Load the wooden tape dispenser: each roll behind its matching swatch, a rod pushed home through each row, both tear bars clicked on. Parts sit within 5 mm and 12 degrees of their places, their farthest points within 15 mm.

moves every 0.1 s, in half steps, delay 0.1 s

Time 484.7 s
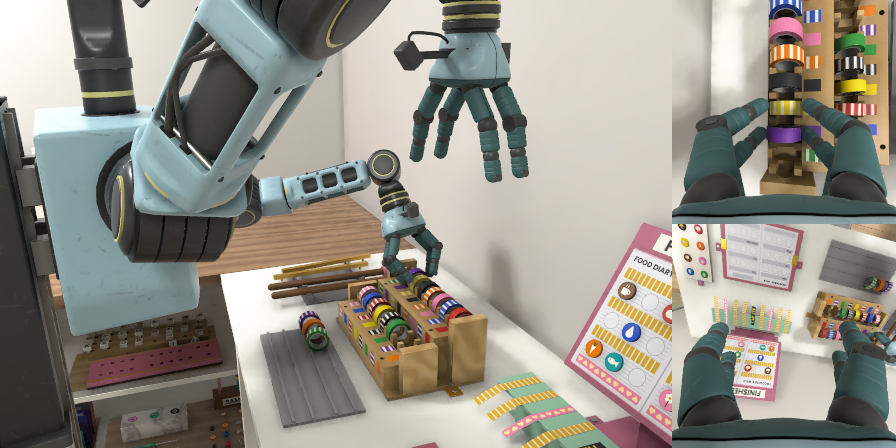C518 R534530396500600500453500588112t519434631i519566631m481566631r481434631e495487331 L536605488526586456405515472036t519527631i519475631m481472631r481528631e446571510

Lm500498500
hold
hold
L496484500
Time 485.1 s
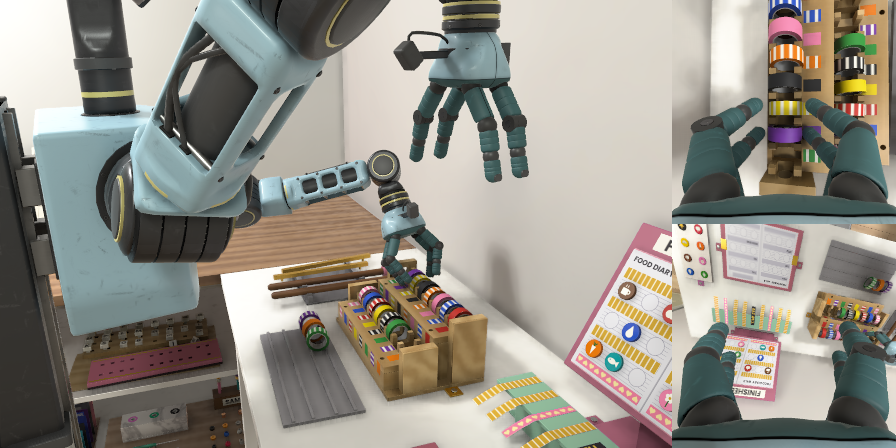C518 R534530396500600500453500588112t519434631i519566631m481566631r481434631e495487331 L536605488526586456405515472044t519530631i519470631m481470631r481530631e446571510

L490464497
L477440492
L455426482500502502500e482490525
L427438467
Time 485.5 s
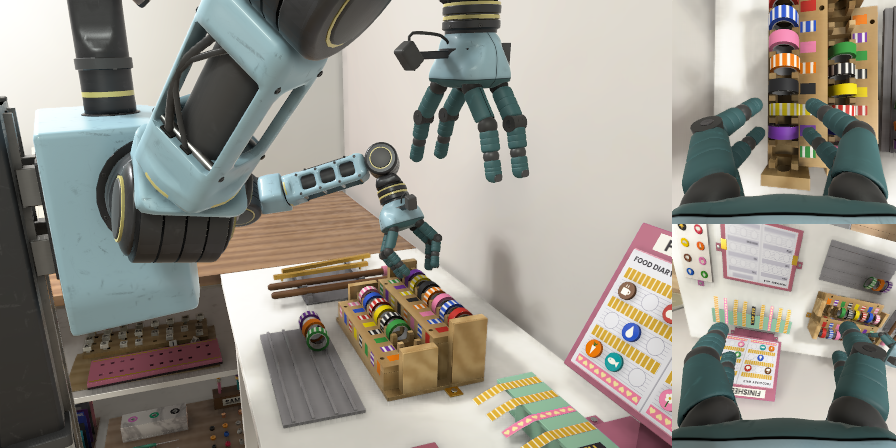C518 R534530396500600500453500588112t519434631i519566631m481566631r481434631e495487331 L534599488527586456405515472044t519530631i519470631m481470631r481530631e445571511

L400462451498506504500
L383484442497506506500
L373496437497508506500
L371504434497508506500
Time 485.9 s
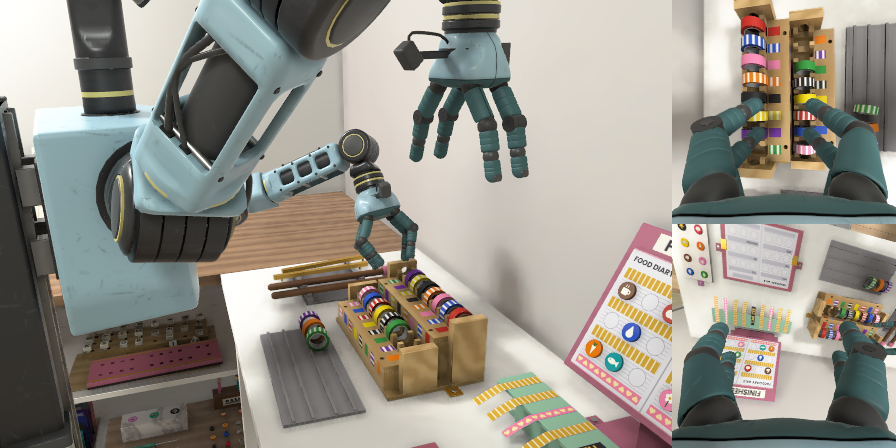C518 R534530396500600500453500588112t519434631i519566631m481566631r481434631e495487331 L520593481525586456405514474044t519530631i519470631m481470631r481530631e437573516

L371514436497510508500t500502500i500498500m500498500r500502500
L379534439497512510500
L388556444497518514500
L406578452497520516500
